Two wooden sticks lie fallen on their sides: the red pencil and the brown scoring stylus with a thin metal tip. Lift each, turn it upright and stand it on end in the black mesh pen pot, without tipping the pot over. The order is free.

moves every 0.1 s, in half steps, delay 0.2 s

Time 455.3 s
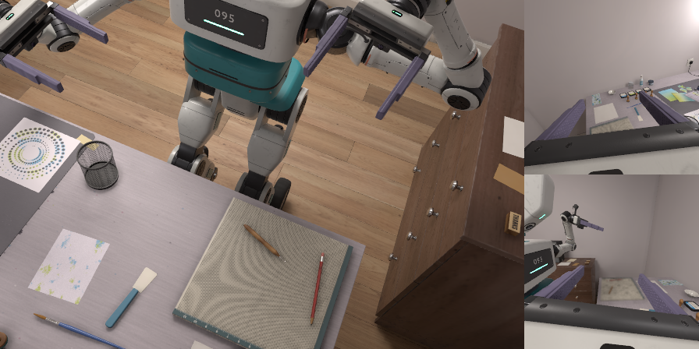C558 R433671411589507455455511412128e390723488 L548641375445529422418498557128e632679424

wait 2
Le494506485
Re500498500 Le484510472
Le479512462
Le476512462
Le470512457
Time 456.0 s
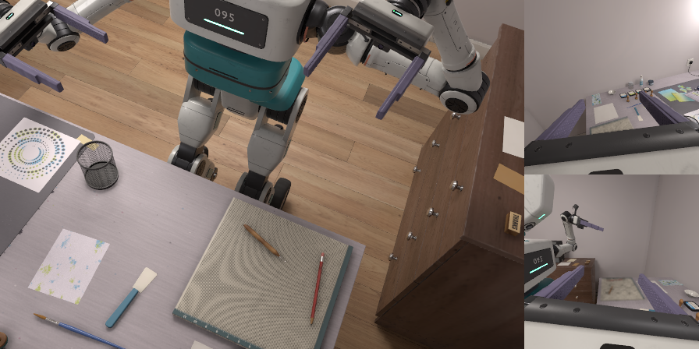C558 R433671411589507455455511412128e390723488 L548641375445529422418498557128e630681421

Le464514452
L489506491501496498460
Re500502500 L471518476503488497460e505472504
Re500502500 L452530463505482497460e482466480
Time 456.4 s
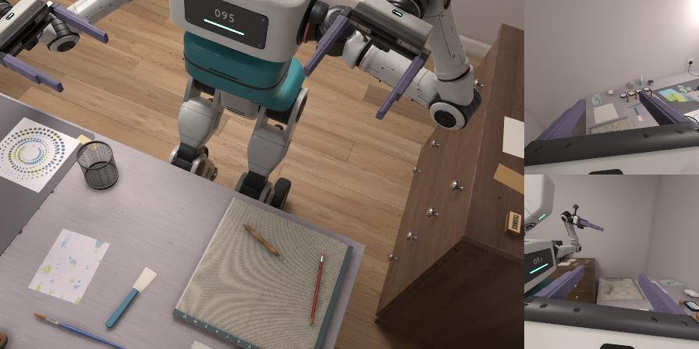C558 R433671411589507455455512412128e390723488 L548640375445529422418498557128e624683412

Re499500502 L437540454507478498500e438472436
L425548449508474496500e419466425
L423554455507472495460e420456440
L428562464508470496469e415462446
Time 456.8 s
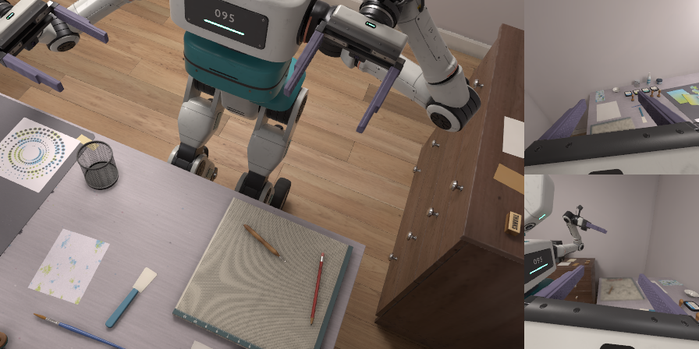C558 R433671411589507455454511412128e390723488 L539646368456533417411497546111e618678405

L435572469508468496500e402476446
L441580480510468498500e408474458
L450584495510470498500e428448480
L459588505510468498500e437424495
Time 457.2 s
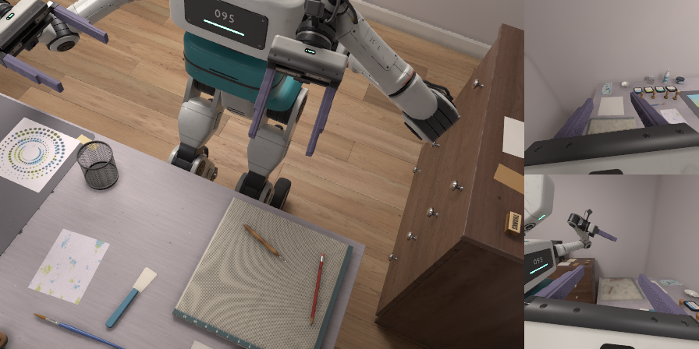C558 R433671411589507455454512412128e390723488 L524660359477540411403498525080e599670392

L465596510513466497500e432416501
L470604514514466499500e419430504
L479606519514466501500e409454503
L485606524513466503500e408472502
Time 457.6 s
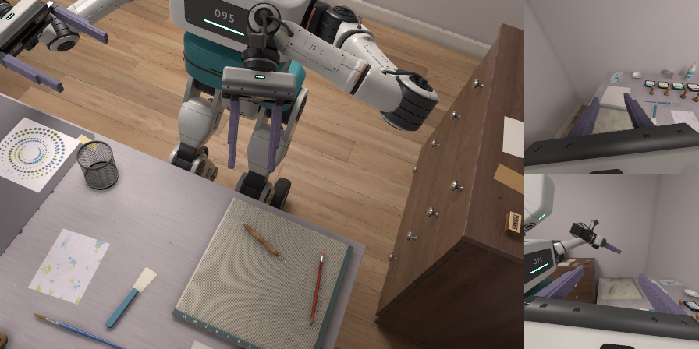C558 R433671411589507455454512412128e390723488 L514679359500546411400499500058e583656389

L488604527513466503500e407480506
L494604529513466503500e414486510
L501600530512464505500e420494512
L507598529512464505500e429494514
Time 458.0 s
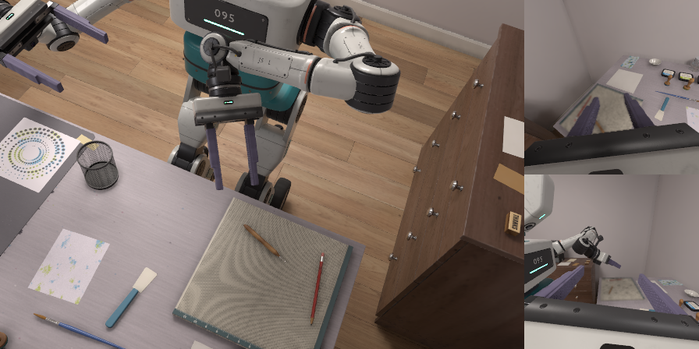C558 R433671411589507455455511412128e390723488 L510701364522554418403499474058e562648389

L511596527513466506500e438494516
L515590523512466507500e448496516
L519580518511468506500e462516505
L518568512508472506500e484530492
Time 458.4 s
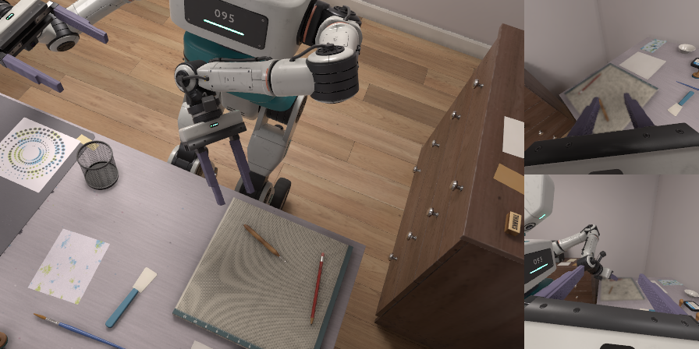C558 R433671411589507455455512412128e390723488 L511723370541561431414500449058e546646392

L518556507508476506500e495532488
L515542504506480505500e503528487
L511528499505486504500
L507518498503492503500
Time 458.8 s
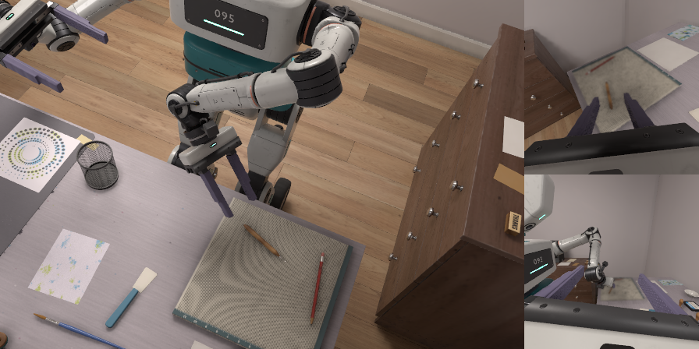C558 R433671411589507455455512412128e390723488 L515738372551566446428500431058e540651392

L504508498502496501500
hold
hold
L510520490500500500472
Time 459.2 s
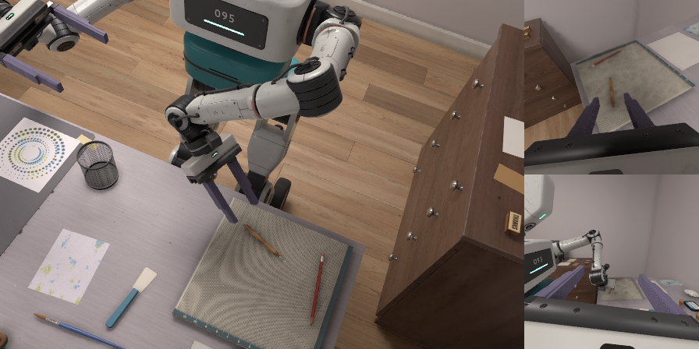C558 R433671411589507455455511412128e390723488 L517742372554568451433500426058e541655390

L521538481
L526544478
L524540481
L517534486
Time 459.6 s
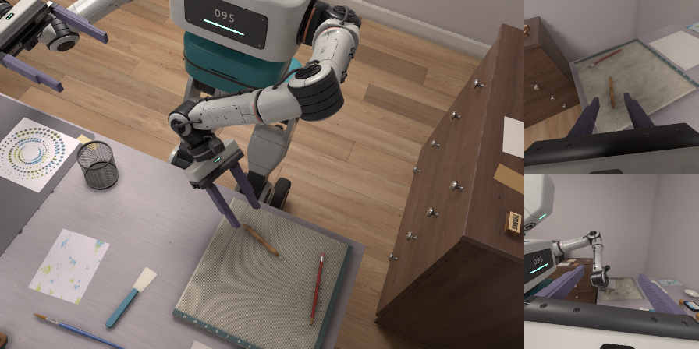C558 R433671411589507455455512412128e390723488 L520748370555568451433500425044e543658388

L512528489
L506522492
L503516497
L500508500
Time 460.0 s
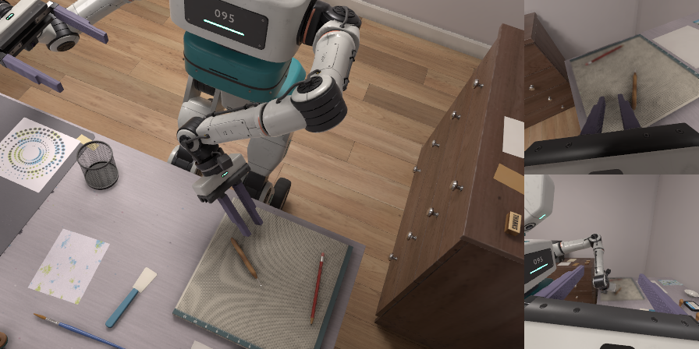C558 R433671411589507455455512412128e390723488 L523754367554568451433500426030e544661387

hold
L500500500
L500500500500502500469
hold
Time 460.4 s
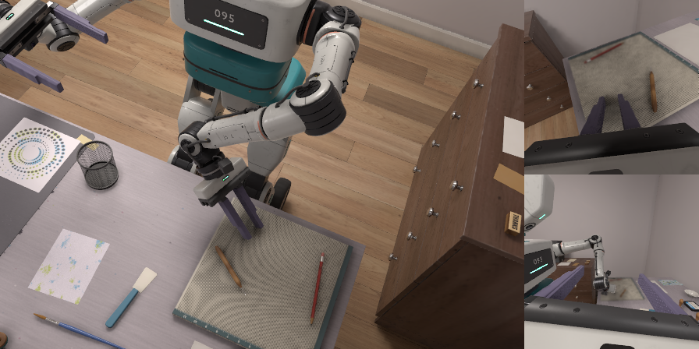C558 R433671411589507455455511412128e390723488 L524756367554568451433500426030e544663387

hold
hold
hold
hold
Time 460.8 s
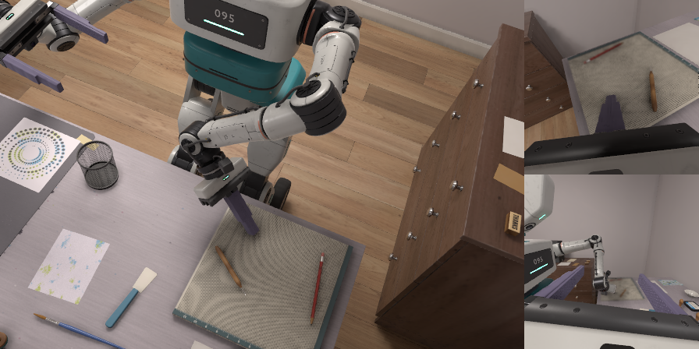C558 R433671411589507455455511412128e390723488 L524756367554568451433500426000e544663387

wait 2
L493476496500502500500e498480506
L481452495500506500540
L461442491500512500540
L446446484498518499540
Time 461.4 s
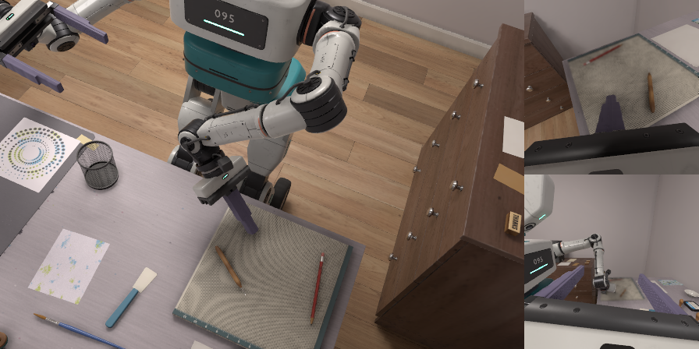C558 R433671411589507455455512412128e390723488 L522753366553568450432500427000e544661387

L434456479497520497540
L433470478498518499533
L440484479498516499500
L453496479498516499500
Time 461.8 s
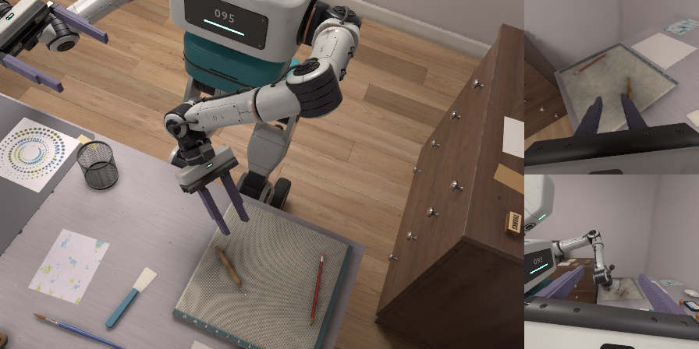C558 R433671411589507455455512412128e390723488 L510742362547567443423500436054e541655390

L469506485498514499500
L483508489497512500500
L492506494
hold
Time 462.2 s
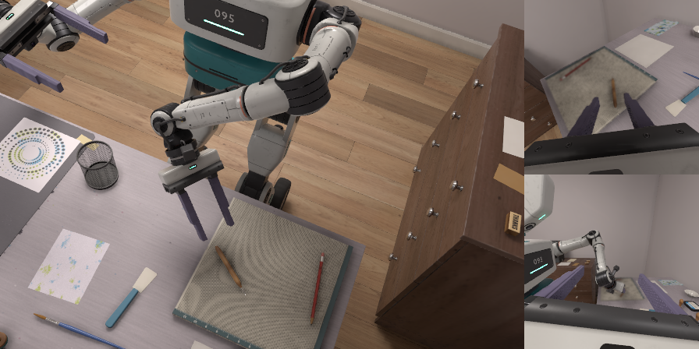C558 R433671411589507455455511412128e390723488 L502742358542566438417500445058e536656392

hold
hold
L509520489500500500472e500508497
L516540477e504518493
L519544471
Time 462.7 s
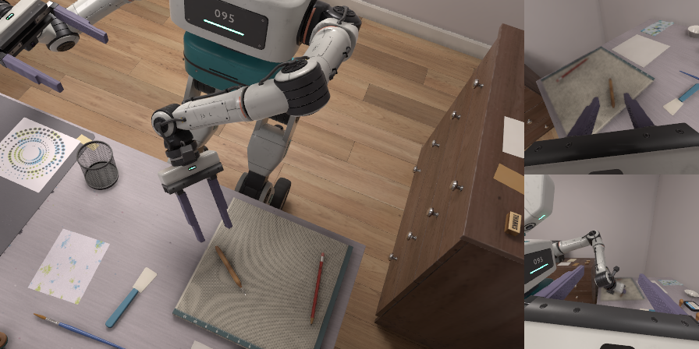C558 R433671411589507455455511412128e390723488 L501742358540566437416500446058e536656392

L517540473e516534484
L512534479e520540482
L510530485
L504522493
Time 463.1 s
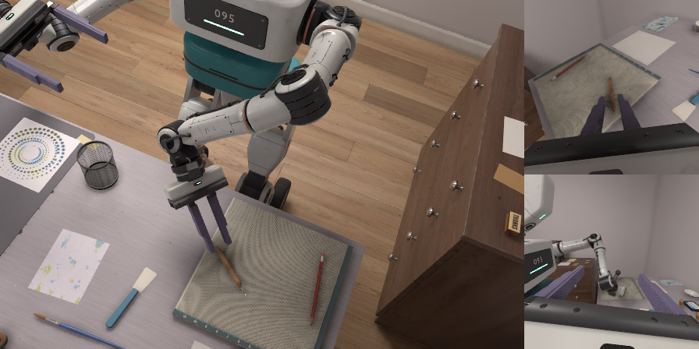C558 R433671411589507455455512412128e390723488 L504751352540566437416500446030e537662389

L501514498
L500508500
hold
hold
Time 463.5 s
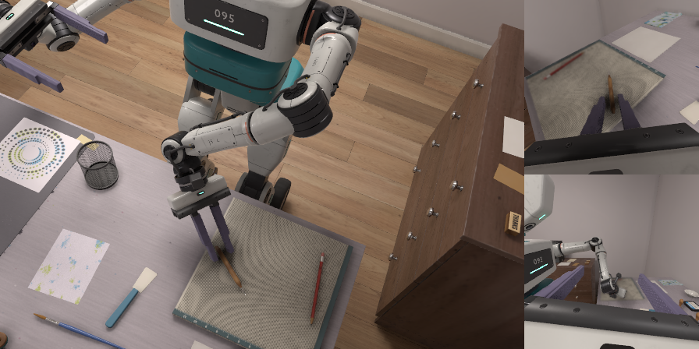C558 R433671411589507455455512412128e390723488 L506756351540566437416500446030e539666388

L500500500500500500470
hold
hold
hold
hold
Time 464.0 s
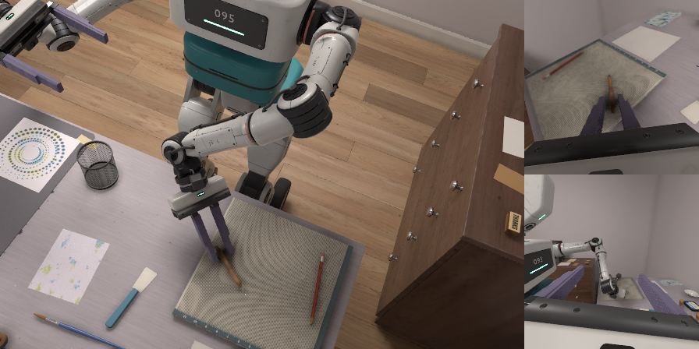C558 R433671411589507455455511412128e390723488 L506756350540566437416500446029e539667388

hold
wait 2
L497470500499500504500
L495440503495500509500
L490428510491500521500
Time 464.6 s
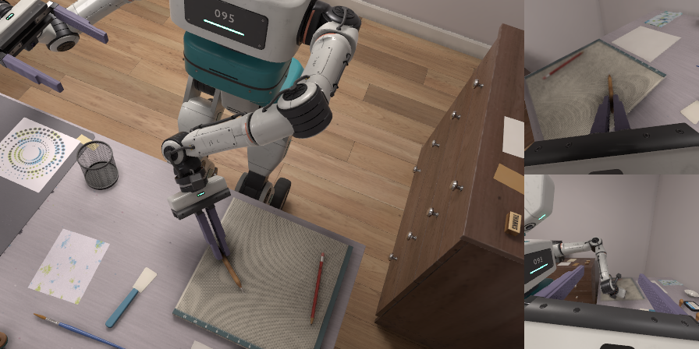C558 R433671411589507455455512412128e390723488 L506754350539566436416499446009e540665388

L485430511487500528500
L480434512486498533500
L474440515486498535500e533460507
L471446520491500536500
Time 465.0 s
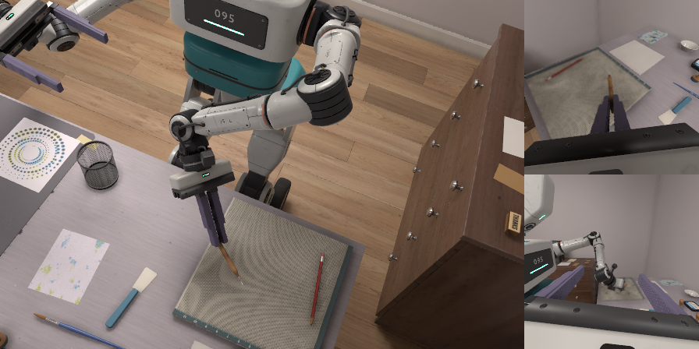C558 R433671411589507455455511412128e390723488 L503740352528567431417481447009e546657388

L468448523494500536500
L464450525495498537500
L460454527497500539500
L459458528499500538500
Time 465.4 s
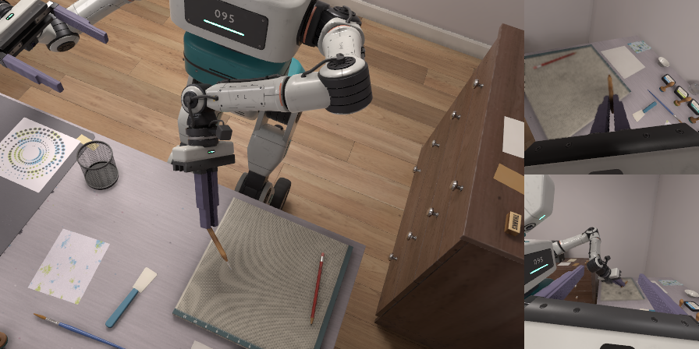C558 R433671411589507455455512412128e390723488 L496728357510567426427455449009e554650389

L456460531504500537500
L452462533506500536500
L451464535506500536500
L450466536508500538500e510496500
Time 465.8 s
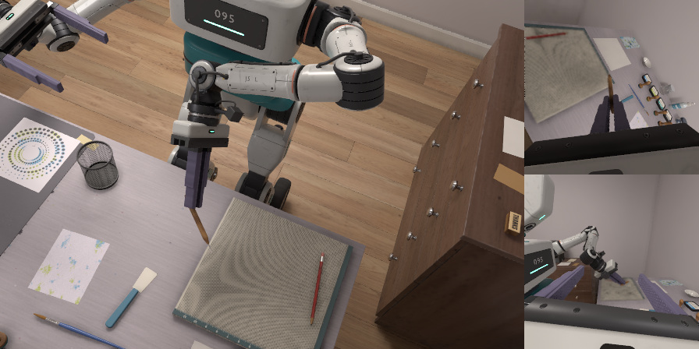C558 R433671411589507455455511412128e390723488 L487719363491567427442436449009e559648390

L448470538512500536500e506498499
L445472538515500536500e504504498
L445476538516500534500
L445478538519500534500
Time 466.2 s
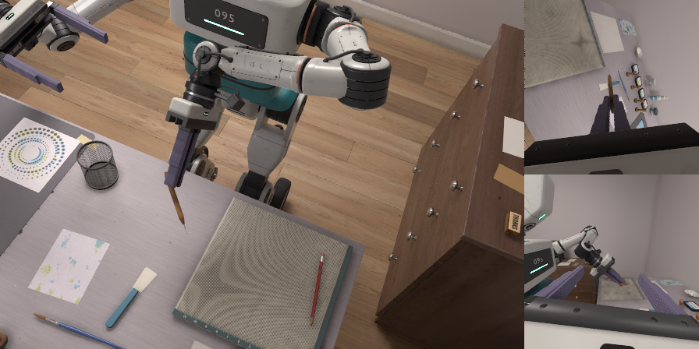C558 R433671411589507455455511412128e390723488 L476712371473567431462427443009e561647390

L445478538520500532500
L445482538524500530500
L444484540526500529500
L447486539527500527500e492516494
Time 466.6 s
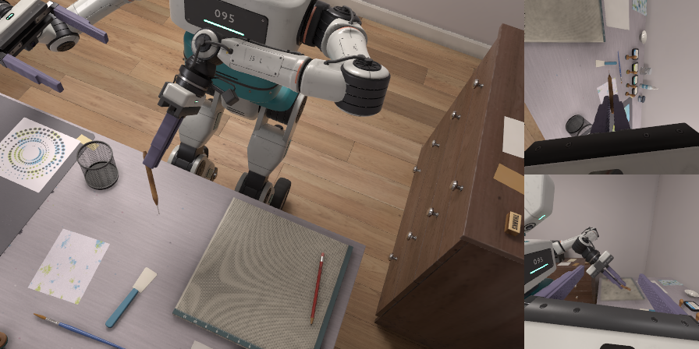C558 R433671411589507455455511412128e390723488 L462706380454568442483430431009e561651388

L447488539527500527500e491516495
L448490538529500524500
L450492536532500521500
L452494536533500520500
